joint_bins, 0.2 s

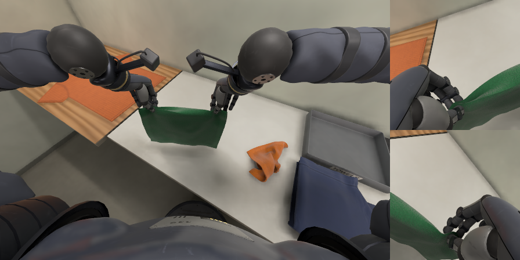R joints 111 33 -90 127 80 -84 96, 417 -33 265, -12 12 -99, 99 5 -11, 0, tips 16 47 121, 27 59 126, 5 62 126, -12 53 121, -28 55 109. L joints 115 61 -93 137 83 -83 83, 407 174 265, -11 -13 -99, -99 -5 11, 1, tips 17 -45 122, 21 -62 125, 4 -60 124, -12 -56 122, -28 -58 109. Torso joints 663. Base. Head 6 54. Camera 123 7 564, 58 6 -81, 10 -100 0

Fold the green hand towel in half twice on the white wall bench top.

128 128 128 128 128 128 128 0 128 128 128 128 128 128 128 128 128 128 128 128 128 128 128 128 128 128 128 128 128 128 1 128 128 128 128 128 128 128 128 128 128 128 128 128 128 128 128 128 128 128 128 128
